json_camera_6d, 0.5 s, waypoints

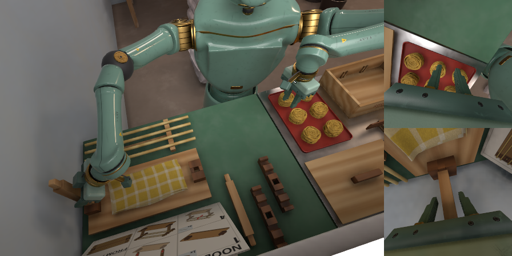R -336 198 629, -65 57 51, 27 80 -54, 50. L 350 -97 752, 8 55 83, -41 -74 52, 30. Base. Camera 731, -9 -53 -84
{"right": {"position": [-0.336, 0.198, 0.629], "rotation": [0.712, 0.208, 0.671, 0.274, 0.797, -0.538], "gripper": 0.050}, "left": {"position": [0.350, -0.097, 0.752], "rotation": [-0.907, 0.385, -0.170, -0.414, -0.744, 0.525], "gripper": 0.030}, "base": [0.000, 0.000, 0.000]}

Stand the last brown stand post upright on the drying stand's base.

{"right": {"position": [-0.189, 0.166, 0.594], "rotation": [0.897, 0.322, 0.303, -0.018, 0.712, -0.702], "gripper": 0.050}, "left": {"position": [0.351, -0.097, 0.752], "rotation": [-0.907, 0.385, -0.170, -0.414, -0.744, 0.525], "gripper": 0.030}, "base": [0.000, 0.000, 0.000]}
